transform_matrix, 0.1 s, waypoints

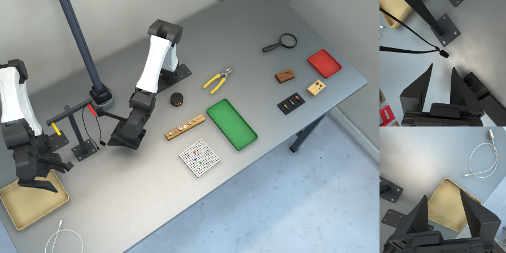R 260 -304 117, 31 1 -95, 71 -67 22, 75. L 206 -70 77, -4 -51 -86, -63 68 -37, 45. Camera 807 -270 1407, -32 32 -89, 58 81 8
right matrix: 0.635 0.706 0.314 0.260 0.741 -0.672 0.014 -0.304 0.221 0.223 -0.949 0.117; gripper: 0.075
left matrix: -0.772 -0.634 -0.036 0.206 -0.532 0.676 -0.510 -0.070 0.347 -0.375 -0.860 0.077; gripper: 0.045

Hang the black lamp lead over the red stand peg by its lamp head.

left matrix: -0.773 -0.634 -0.020 0.212 -0.531 0.664 -0.526 -0.053 0.347 -0.396 -0.850 0.091
